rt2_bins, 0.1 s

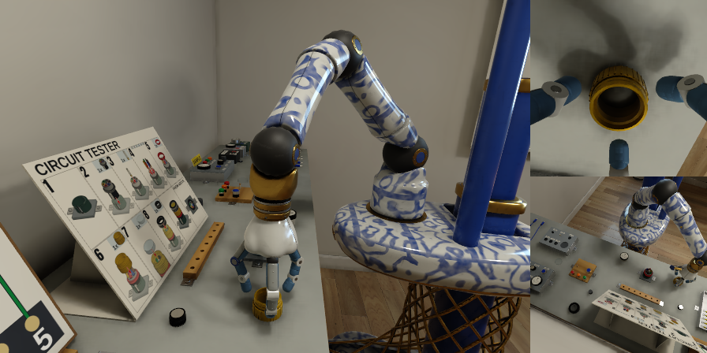R 361 408 40, 1 1 -100, -96 28 -1, 67, tips 0 -41 146, 36 21 146, -36 21 146. Base. Camera 301 856 390, 15 -94 -29, -99 -17 3

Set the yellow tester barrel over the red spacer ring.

0 128 128 126 128 128 128 134 128 128 128 128 128 128 128 128 128 128 128 128
